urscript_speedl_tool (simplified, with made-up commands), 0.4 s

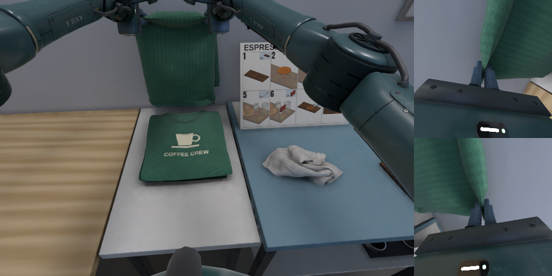R 3 147 715, -27 37 89, -7 -93 37, 8. L -194 145 699, 11 37 92, 3 93 -37, 8. Base. Head -5 42. Camera 513, 0 67 74, 100 0 0

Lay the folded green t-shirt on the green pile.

right: speedl(in_tool([-0.003, -0.056, 0.022, 0.00, 0.00, 0.00]), a=5)
right: rq_move(244)
left: speedl(in_tool([-0.003, 0.056, 0.019, 0.00, 0.00, 0.00]), a=5)
left: rq_move(245)
set_base([0.000, 0.000, 0.000])
set_head([0.00, 0.00])
